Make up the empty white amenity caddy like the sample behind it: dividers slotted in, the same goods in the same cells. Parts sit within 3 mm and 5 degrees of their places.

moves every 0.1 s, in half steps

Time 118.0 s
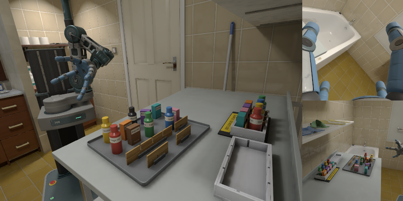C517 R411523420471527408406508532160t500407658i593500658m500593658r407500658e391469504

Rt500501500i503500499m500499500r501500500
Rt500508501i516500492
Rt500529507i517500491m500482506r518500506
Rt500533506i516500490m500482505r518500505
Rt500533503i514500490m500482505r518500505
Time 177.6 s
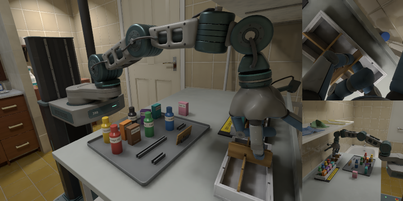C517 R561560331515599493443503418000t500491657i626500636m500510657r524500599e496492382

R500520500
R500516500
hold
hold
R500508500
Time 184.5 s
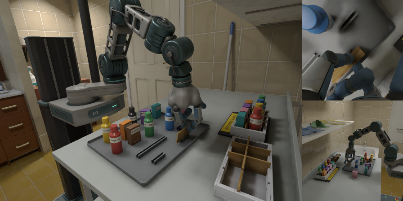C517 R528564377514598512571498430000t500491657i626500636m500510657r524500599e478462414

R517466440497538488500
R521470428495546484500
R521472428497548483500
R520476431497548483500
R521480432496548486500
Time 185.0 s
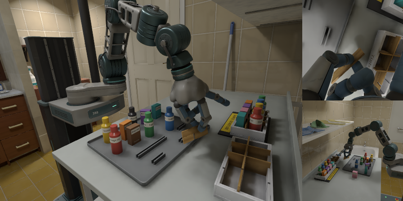C517 R533556359529596500537489408000t500491657i626500636m500510657r524500599e476462409

R523484438497550488500
R524488440499550487500
R523492443499548487500
R522494444501548487500
R523494446501550487500
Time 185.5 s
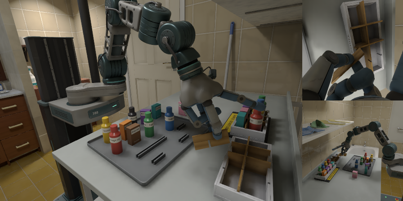C517 R540553342536592485491487401000t500491657i626500636m500510657r524500599e477464405

R525498446501550490500e520524490
R529500444502550496500
R534502441507548503500
R538504441514540515500
R537506446522530524500
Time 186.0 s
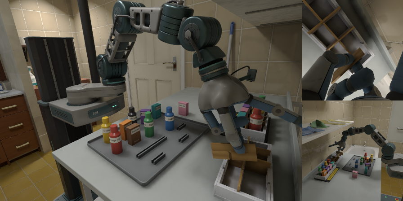C517 R546552328529593475453491412000t500491657i626500636m500510657r524500599e486474396

R532510461522520524500
R524512473518512517500
R512506490510504508500
hold
hold
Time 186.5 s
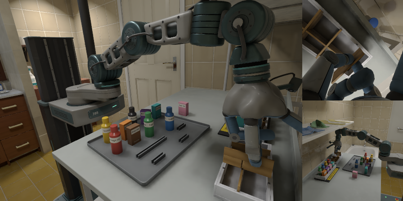C517 R551555321511599488442496419000t500491657i626500636m500510657r524500599e494490380

hold
R502500499
hold
R502500499
R502502499503498498500
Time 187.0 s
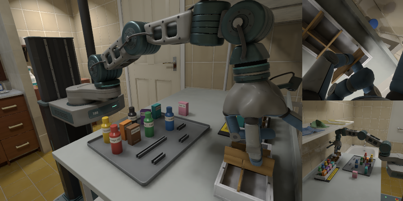C517 R552555321511599488443496418000t500491657i626500636m500510657r524500599e494490381

R499506498507498496500
R499510498508498495500
R499514498507498496500
R500520500
R498520501
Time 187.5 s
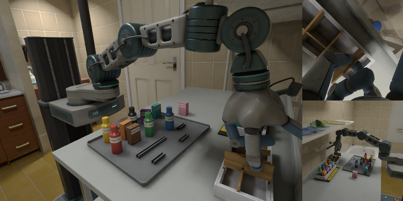C517 R552558321514599492444502417000t500491657i626500636m500510657r524500599e492492376

hold
hold
hold
hold
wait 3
R500510500
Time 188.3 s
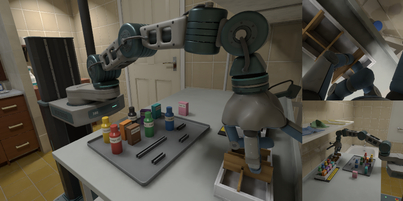C517 R552560321514599492444502417000t500491657i626500636m500510657r524500599e492492376

R500520500
R500518500
hold
hold
hold
R500508500
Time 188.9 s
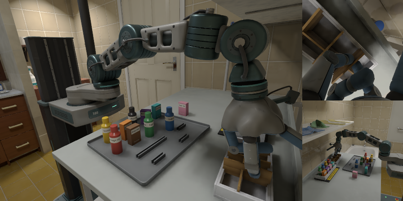C517 R552562321514599493444502417000t500491657i626500636m500510657r524500599e492493377

R500516500
R500520500
R500518500
hold
hold
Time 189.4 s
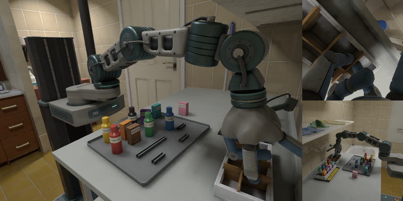C517 R552566321514599493444502417000t500491657i626500636m500510657r524500599e492494377

hold
Rt500490499m500507500
hold
Rt500490498m500507500
Rt500487500m500507500
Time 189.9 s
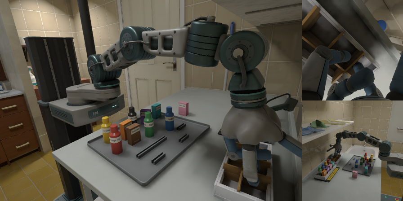C517 R552566321514599493444502417015t500481656i626500636m500516657r524500599e492494377

Rt500491501m500507500
Rt500495502m500509501
Rt500500501
hold
hold
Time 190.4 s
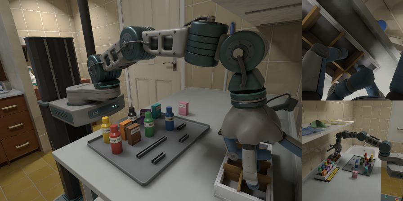C517 R552566321514599493444502417033t500473657i626500636m500526658r524500599e492494377

R497466502499500498500e496484509
R493438507497500495500e490460522
R479448520493502488500
R465480534487502482500
R457494541485504479500
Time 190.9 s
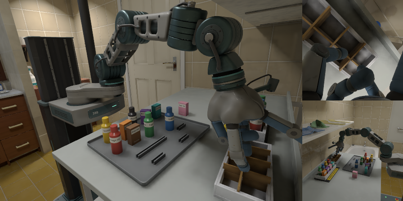C517 R547557326524596485443502418033t500473657i626500636m500526658r524500599e488481387

R452494544483504477500
R433496551483506473500
R417496564481506469500
R406490573482506471500
R407486570486506478500
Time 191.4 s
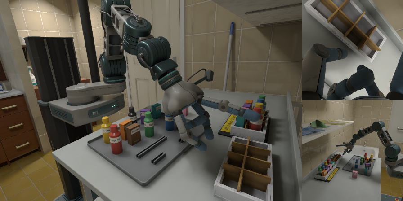C517 R531555340545584470441503420033t500473657i626500636m500526658r524500599e471463412

R407484563494504487500
R408480560501502494500
R407478558506502501500
R408478557510502508500e456474565
R408482560512502511500
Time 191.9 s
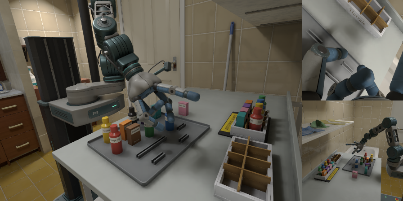C517 R505549358547582468439505421033t500473657i626500636m500526658r524500599e456453430

R409488562512502511500
R410498563514502515500
R412506567515500517500
R416516569516500518500
R420522569516500518500
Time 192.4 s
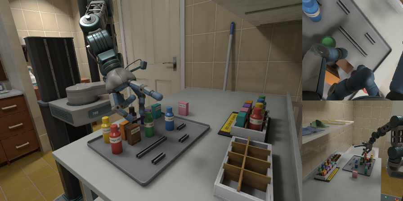C517 R484549374538589476437505422033t500473657i626500636m500526658r524500599e450448446

R433526559515500517500
R449524544512498511500
R470516524507500507500
R488508507505500504500
hold
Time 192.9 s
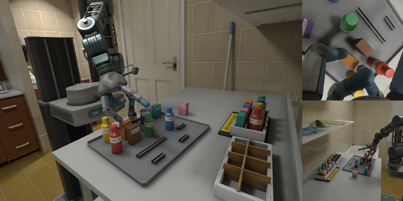C517 R473554384531594483438506422033t500473657i626500636m500526658r524500599e448447451

hold
hold
hold
Rt500488500m500508499
hold
Rm500509500
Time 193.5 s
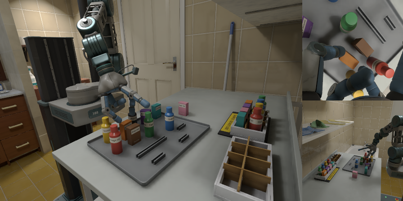C517 R473554384530594483437506422047t500465657i626500636m500531657r524500599e448448450

Rm500508500
hold
Rm500503500
hold
hold
hold
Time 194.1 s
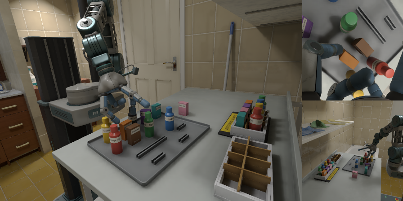C517 R473554384530594483437506422058t500462657i626500636m500539657r524500599e448448450

R500518500
R501538502
R500540500500502500500
R500528500
R500514500
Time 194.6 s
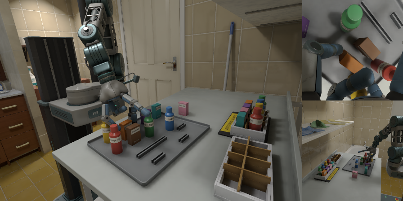C517 R473561384530594483437507423058t500462657i626500636m500539657r524500599e449449445

R500504500
hold
hold
Rt500505501m500497501
hold
Rt500506500
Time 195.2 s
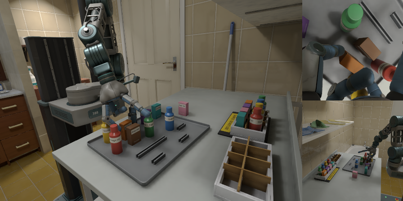C517 R473561384530594483437507423051t500466658i626500636m500536658r524500599e449449444

Rt500504499m500497500
Rm500496500
Rm500496500
Rt500501500m500496500
Rm500496499
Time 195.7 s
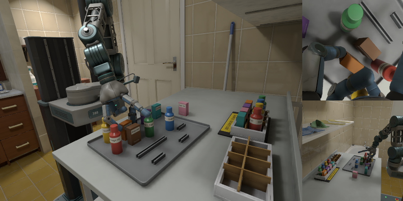C517 R473561384530594483437507423044t500469657i626500636m500532658r524500599e449449444

hold
Rm500496499
Rt500501500m500496500
hold
R500496500t500502500m500496500
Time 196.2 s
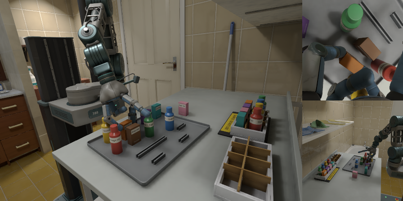C517 R473561384530594483437507423042t500469658i626500636m500529658r524500599e449449444

R500480500t500503499m500496499
R500456500t500504499m500495498e493496535
R500430500t500504498m500497498
R500410500
R508400495
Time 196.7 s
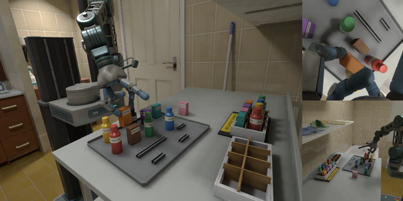C517 R473545384530594483437506423041t500470657i626500636m500530658r524500599e448447455

R521402492
R547422485
R576450474
R595484467
R600508468
